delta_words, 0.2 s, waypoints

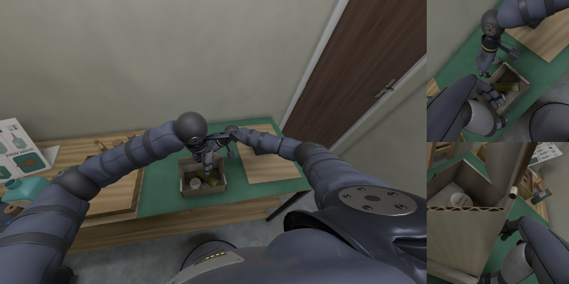R -22 657 440, -2 100 6, -100 -1 -9, 70, tips 15 4 125, 24 89 126, 6 89 125, -10 40 66, -22 39 59. L -20 439 253, 3 93 -38, -7 -37 -93, 15, tips 15 -32 124, 23 -61 125, 6 -62 126, -10 -40 66, -21 -39 60. Base. Camera 726, 0 76 65, 100 0 0

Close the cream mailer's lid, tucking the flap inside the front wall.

R left 1 tipaway 0 close 1t500500500i500500500m500500500r500500500l500500500 L right 2 up 2 away 2 tipnear 6 ccw 7 tipleft 1 close 1t500500500i500501500m500500500r500500500l500500500 B500500499
